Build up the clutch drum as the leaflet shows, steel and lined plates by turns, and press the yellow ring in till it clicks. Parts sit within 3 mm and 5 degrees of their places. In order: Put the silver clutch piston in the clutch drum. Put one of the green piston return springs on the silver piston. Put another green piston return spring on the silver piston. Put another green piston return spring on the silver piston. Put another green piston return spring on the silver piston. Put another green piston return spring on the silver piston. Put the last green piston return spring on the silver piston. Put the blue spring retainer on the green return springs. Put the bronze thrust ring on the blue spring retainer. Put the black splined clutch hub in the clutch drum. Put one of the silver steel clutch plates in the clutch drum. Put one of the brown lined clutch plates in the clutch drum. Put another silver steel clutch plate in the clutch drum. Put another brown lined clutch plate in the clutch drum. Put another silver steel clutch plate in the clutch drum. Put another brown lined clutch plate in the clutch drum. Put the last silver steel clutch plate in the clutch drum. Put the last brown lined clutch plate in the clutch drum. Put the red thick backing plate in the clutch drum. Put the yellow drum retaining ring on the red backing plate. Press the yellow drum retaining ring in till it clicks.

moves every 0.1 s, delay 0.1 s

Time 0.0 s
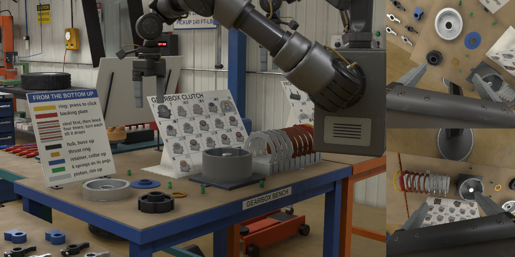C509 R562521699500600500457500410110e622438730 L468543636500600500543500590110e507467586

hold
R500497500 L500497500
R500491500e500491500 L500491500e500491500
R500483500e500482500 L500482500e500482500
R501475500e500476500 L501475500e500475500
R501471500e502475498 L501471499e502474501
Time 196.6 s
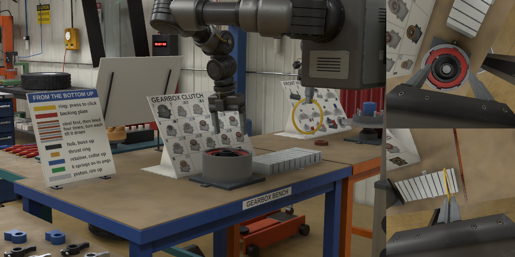C509 R608552762491599491571513569002e671465778 L530570687518597513583492445090e481478635

R471488472487500513500e507503499 L508477509506488489500
R460495463486500514500 L509474510507488489500
R454499457486500514500 L510471510507488488500
R453500455487500514500 L510471510506488489500e494495482
R454502455487500514500 L509475509505490490500e496494486
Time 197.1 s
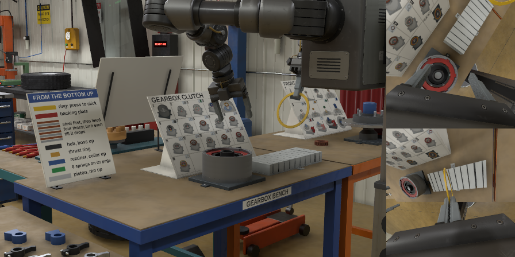C509 R589549744470590470565543563002e669470779 L535557692532590529590480462090e477477624

R454502455487500514500 L507480508504493492500
R454502456486500514500 L505488505503496495500
R454503455486500514500e475528503 L502495502501498498500
R453503456486501514500e472531501
R454503456487501514500e470535498
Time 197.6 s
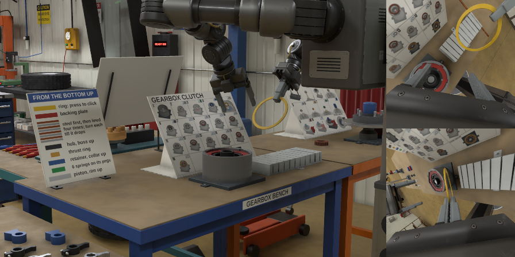C509 R567550723452573451552569551002e657482780 L537552694536587535591475468090e477476621

R455504457488501514500e470538496
R457504458488500513500e469537494
R464504465490500511500
R473502474492501508500
R485501485495501505500
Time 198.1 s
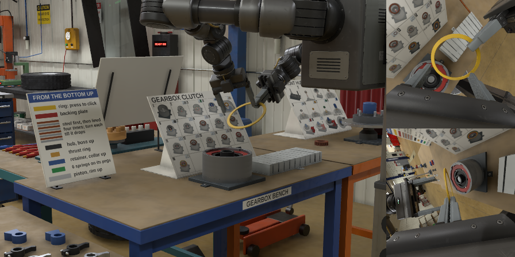C509 R550551706440554441539584538002e645496778 L537552694536587535591475468090e477476621

L501500500
R499500499
hold
hold
hold
hold
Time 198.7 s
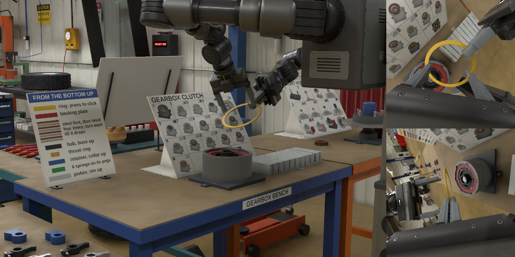C509 R547552703438550439536586535002e642500777 L537552694536587535591475468090e477476621

L503507503
L505514506
L507517507
L506514506
L504509504
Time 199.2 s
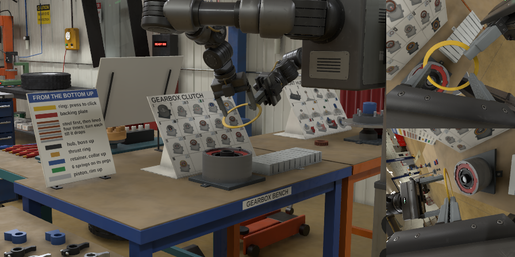C509 R547552703438550439536586535002e642500777 L539557696536587534591475468090e478480625

hold
hold
L501500499500500500520
L501501500
hold
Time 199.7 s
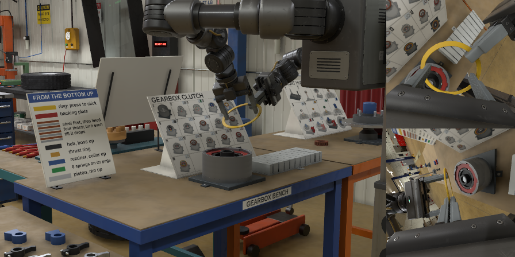C509 R547552703438550439536586535002e642500777 L539558696536587535591475468090e478481626

hold
hold
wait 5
R501499500500500501520
hold
hold
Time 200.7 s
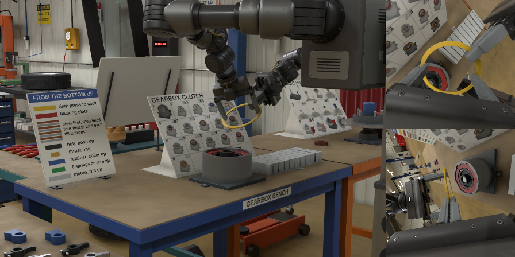C509 R547552703438550439536587535005e642500777 L539559697536587534591475468102e478481626

hold
hold
R501499501
R508494508
R516488515500500500540 L500500500
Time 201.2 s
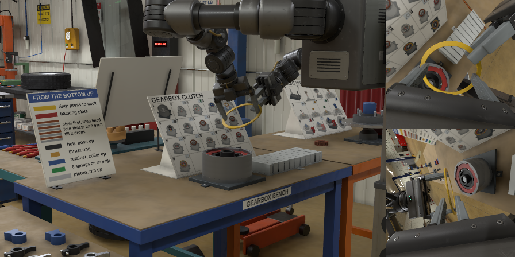C509 R547551704438550439536587535022e643500777 L539559697536587534591475468102e478481626

R525484523500500500540 L497502497499504503500
R530482528500500500540 L495505494497509507500
R533483531500500500540e545479505 L492508491496513510500
R532484530500500500540e542481502 L491509490495514511500
R527487526500500499540 L489510489494515511500
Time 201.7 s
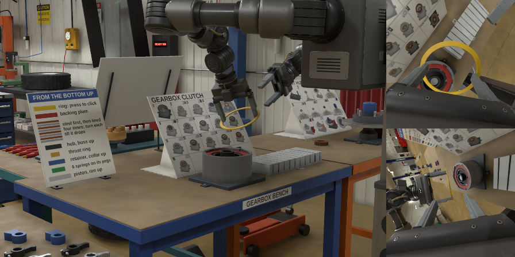C509 R562543718438550440536587535077e663491780 L536562694530592525588483455102e479479630

R520490519500499500533 L489509489494515511500
R512495511 L489510489495515512500
L489510489495515512500
L490509490494515512500
L491508491494515511500
